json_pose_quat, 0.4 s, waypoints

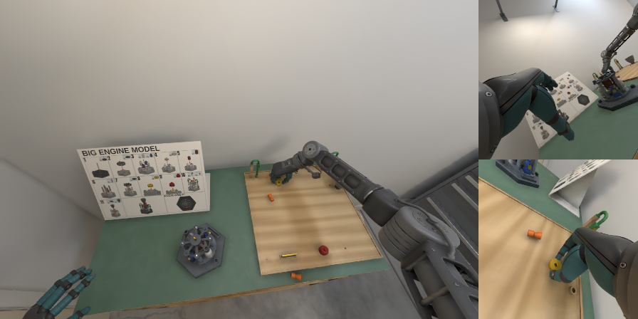R 638 -239 23, 0 1 -100, 17 99 1, 14, tips 15 25 124, 16 64 125, 6 44 72, -10 40 64. L 299 376 150, 64 -42 -64, -55 34 -76, 96, tips 15 12 123, 21 -106 124, 4 -106 125, -13 -107 122. Base. Camera 235 -9 722, 62 -8 -78, -12 -99 0
{"right": {"position": [0.638, -0.239, 0.023], "rotation": [0.000, 0.086, 0.996, 0.003], "gripper": 0.014, "thumb": [0.015, 0.025, 0.124], "index": [0.016, 0.064, 0.125], "middle": [0.006, 0.044, 0.072], "ring": [-0.010, 0.040, 0.064]}, "left": {"position": [0.299, 0.376, 0.150], "rotation": [0.196, -0.436, 0.795, -0.373], "gripper": 0.096, "thumb": [0.015, 0.012, 0.123], "index": [0.021, -0.106, 0.124], "middle": [0.004, -0.106, 0.125], "ring": [-0.013, -0.107, 0.122]}, "base": [0.000, 0.000, 0.000]}

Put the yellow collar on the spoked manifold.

{"right": {"position": [0.629, -0.225, 0.047], "rotation": [0.004, 0.092, 0.996, 0.002], "gripper": 0.000, "thumb": [0.016, 0.039, 0.121], "index": [0.017, 0.050, 0.121], "middle": [0.006, 0.044, 0.068], "ring": [-0.010, 0.040, 0.060]}}
